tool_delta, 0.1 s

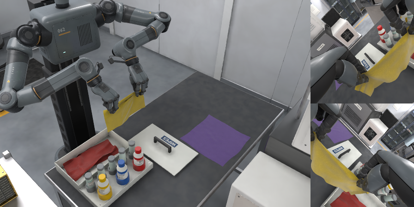R -191 820 979, 1 100 -1, 85 -1 -52, 0, tips 15 35 123, 24 49 124, 6 50 124, -14 43 56. L -84 823 1102, 0 100 0, -60 0 80, 0, tips 17 -36 125, 24 -50 125, 6 -49 125, -14 -43 56. Base. Camera 1039, 0 63 78, 100 0 0

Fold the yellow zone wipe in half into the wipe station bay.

R466490500501500500500t504526489i499488494m500490494r500499501 L535496500500500500500t504470487i499516494m500514492r500500500 B500500500
